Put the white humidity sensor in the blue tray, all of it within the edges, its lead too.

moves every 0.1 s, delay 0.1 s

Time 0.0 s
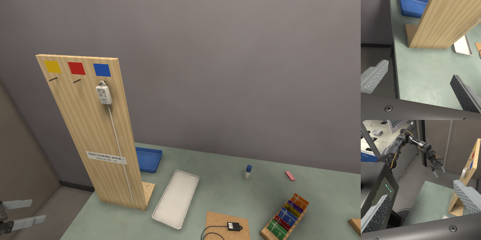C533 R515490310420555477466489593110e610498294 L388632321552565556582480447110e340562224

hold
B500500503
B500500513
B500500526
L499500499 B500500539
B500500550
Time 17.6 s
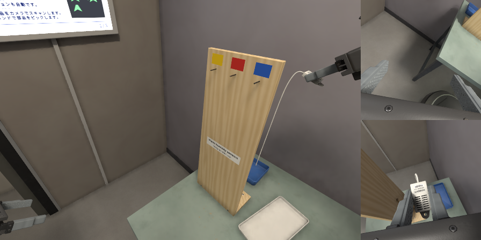C533 R594540368460564566585499553026e646525272 L388632321552565556582480447110e340562224

R506498530501508501500
R504499522501506500500
R502499512
R501499504500501500500
hold
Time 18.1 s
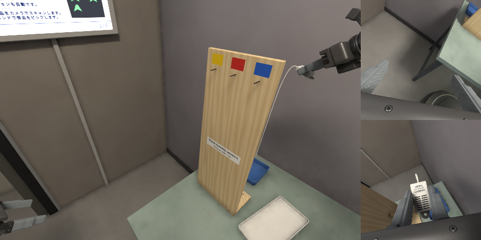C533 R597540380466563570590500543026e641522279 L388632321552565556582480447110e340562224

hold
hold
hold
hold
hold
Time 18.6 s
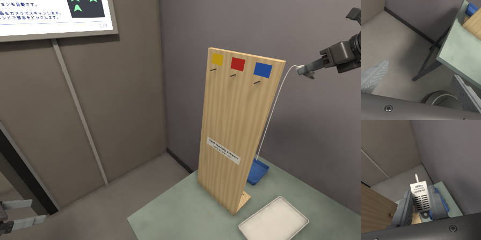C533 R597540380466563570590500543026e641522280 L388632321552565556582480447110e340562224

hold
hold
hold
hold
hold
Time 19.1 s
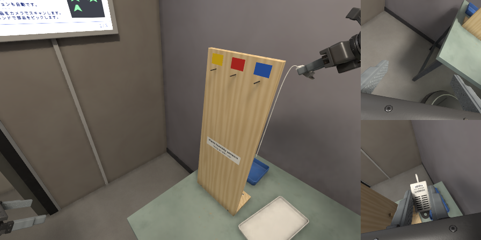C533 R597540380466563570590500543026e641521280 L388632321552565556582480447110e340562224

hold
hold
hold
hold
hold
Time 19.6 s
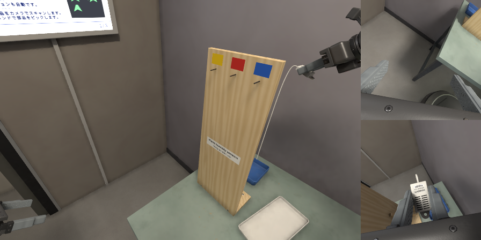C533 R597540380466563570590500543026e641521280 L388632321552565556582480447110e340562224

hold
R500502500 L500502500
R500508500e500506499 L500507500e500507500
R500516500e500515499 L500516500e500516500
R500524500e501523499 L500524500e500523500
R500527500e502525499 L500528500e500525501
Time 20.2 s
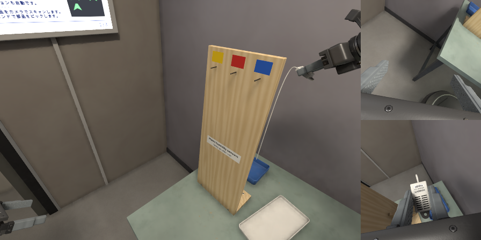C533 R597540380466563570590500543026e641522279 L388632321552565556582480447110e340563225

R500525500e502524499 L500525500e500524501
R500521500e500521500 L500521500e500521500
R500520500e500521500 L500520499e500520500
R500518500e499520500 L500518500e500520500
R500513500e498516500 L501513500e500516499
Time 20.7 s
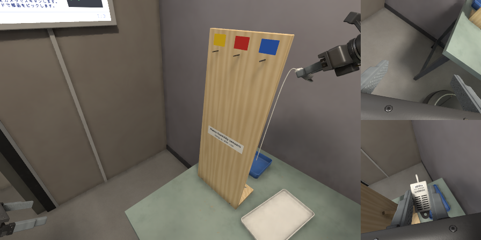C533 R597542380466563570590500543026e641522279 L388633321552565556582480447110e340563225

hold
hold
R500499499
hold
hold
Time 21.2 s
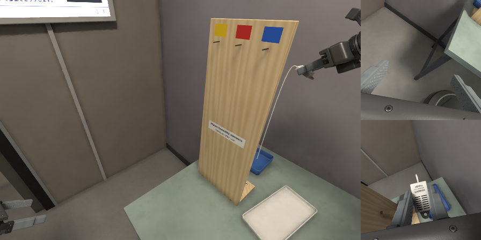C533 R597540380466563570590500543026e641521279 L389632321552565556582480447110e340562225

hold
hold
hold
hold
hold
R506508504
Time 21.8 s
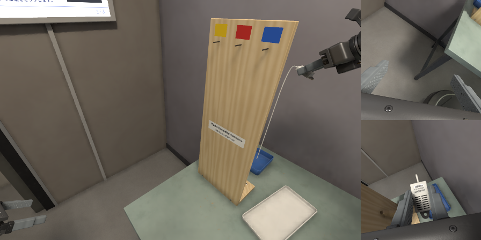C533 R597540380466563570590500543026e641521279 L388632321552565556582480447110e340562225

R513518509
R520529516 L500500500
R524536522
R521538528
R515535533
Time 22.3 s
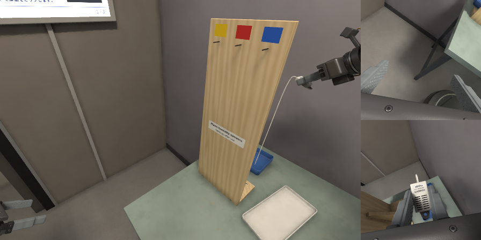C533 R605553388466563569590501543026e642527281 L388632321552565556582480447110e340562225

R505530537
R497528539500501499500
R487528538499501499500
R481528535
R475529528499500499500
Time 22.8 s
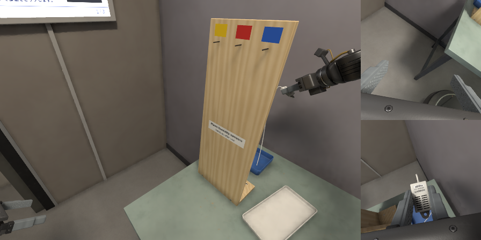C533 R605568407467565569590501543026e634531295 L388632321552565556582480447110e340562224

R471529520
R468530509
R469530498499500500500e497509506
R472529487499500500500
R475528479499500499500
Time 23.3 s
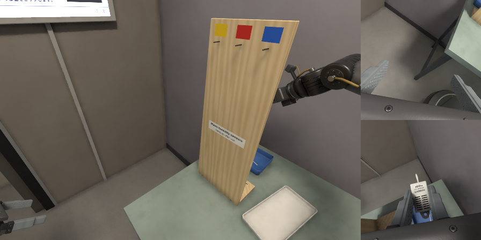C533 R590584412468566567590501543026e627537304 L388632321552565556582480447110e340562224

R482528471499500499500
R488529465498500500500
R498529461498500500500
R506529460
R515529462
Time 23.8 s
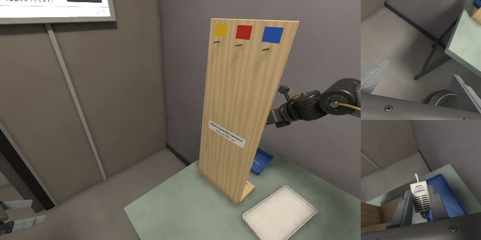C533 R584599396469568566591500542026e635543298 L388632321552565556582480447110e341562224

R522530466498499499500
R529531474
R532531482498500500500
R533532493498500500500
R532530504
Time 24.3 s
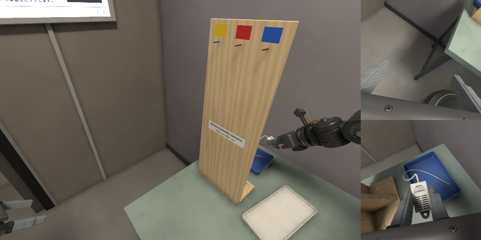C533 R597615382469570564590501543026e646551284 L388632321552565556582480447110e340562225

R528529516499500499500e494507510
R523529524499501499500
R513527532499501499500
R505527536499500499500
R495525539499500499500
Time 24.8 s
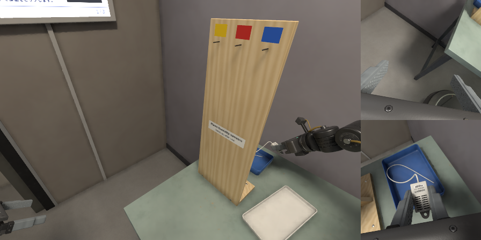C533 R608630393470572563590501543026e643557290 L388632321552565556582480447110e340562225

R487525539499501499500
R479524538
R475523535
R472523530
R471524524
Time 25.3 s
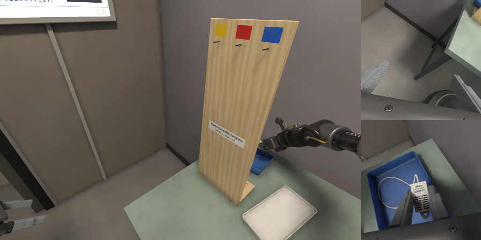C533 R600643412471573562590501543026e625566309 L388632321552565556582480447110e340562224

R474524516
R478524510
R483521505
R486518501
R490514500
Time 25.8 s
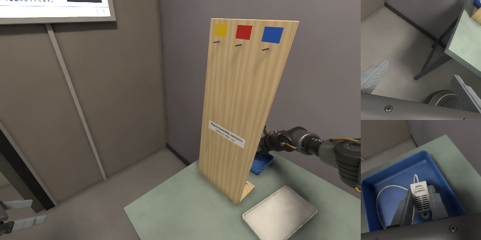C533 R589655418471573562591500542026e610576317 L388632321552565556582480447110e340562224

R493510499
R496505499
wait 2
R500500500
R500500500500500500518
hold
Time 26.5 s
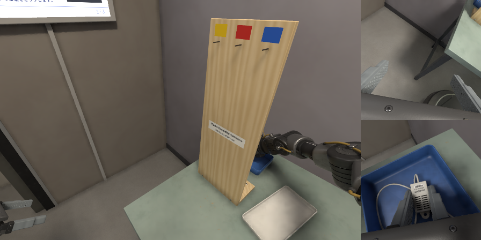C533 R586659418471573562591500542026e607579318 L388632321552565556582480447110e340562225

hold
hold
R500498500
R501489499
R502478496
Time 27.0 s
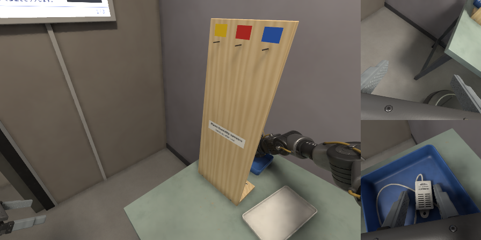C533 R586658418471573562591500542044e608579318 L388632321552565556582480447110e340562224

R505465490
R508456485
R511453479e534461483
R512455474499499500540e534464479
R514455470499499500540
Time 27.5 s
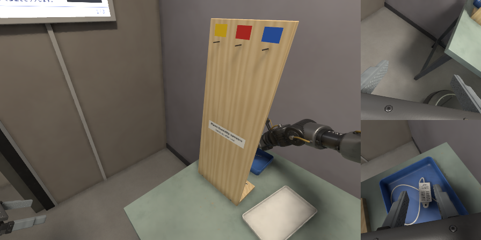C533 R589640413471573562591500542044e620565312 L388632321552565556582480447110e340562225

R514456469500500500540
R515456469500500500540
R515457469499499500540
R514458470499499500535
R513461472
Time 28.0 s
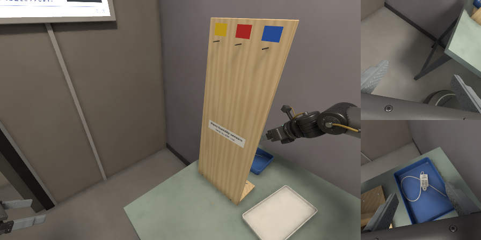C533 R596617397471573562591500542090e637551297 L388631321552565556582480447110e340562224

R511469478
R508478484
R504489491
R501496497
hold
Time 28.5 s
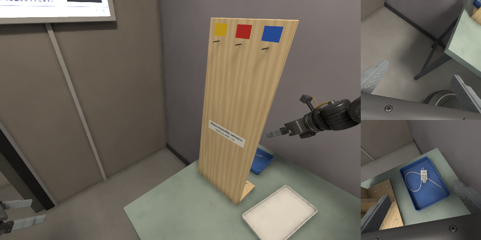C533 R601603387471573562590500543110e644546286 L388631321552565556582480447110e340562225

hold
hold
hold
hold
hold
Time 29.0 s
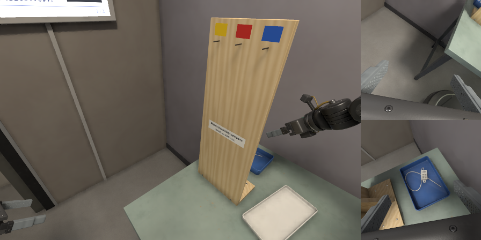C533 R601603387471573562590500543110e644546286 L388631321552565556582480447110e340562224

hold
hold
hold
hold
hold
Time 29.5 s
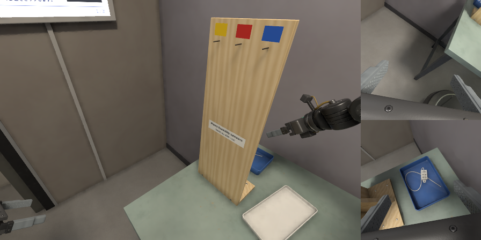C533 R601603387471573562590500543110e644546286 L388631321552565556582480447110e340562224

done
